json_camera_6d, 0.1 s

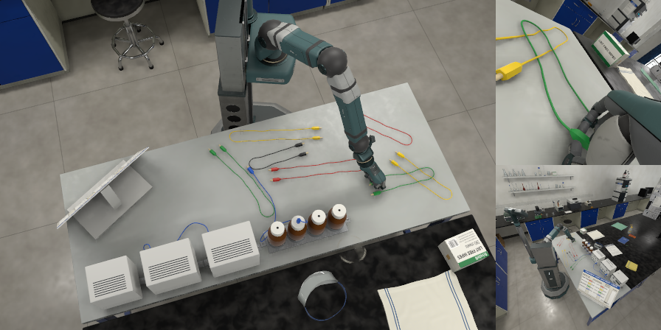R 502 73 2087, 0 44 90, 66 67 -33, 3, tips 18 34 105, 18 62 106, 7 44 65. Base. Camera 1943, -3 -41 -91
{"arm": {"position": [0.502, 0.073, 2.087], "rotation": [0.749, -0.598, 0.286, 0.662, 0.673, -0.329], "gripper": 0.003, "thumb": [0.018, 0.034, 0.105], "index": [0.018, 0.062, 0.106], "middle": [0.007, 0.044, 0.065]}, "base": [0.000, 0.000, 0.000]}

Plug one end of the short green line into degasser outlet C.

{"arm": {"position": [0.501, 0.075, 2.089], "rotation": [0.618, -0.645, 0.450, 0.783, 0.560, -0.273], "gripper": 0.001, "thumb": [0.018, 0.035, 0.105], "index": [0.019, 0.061, 0.107], "middle": [0.007, 0.044, 0.065]}, "base": [0.000, 0.000, 0.000]}
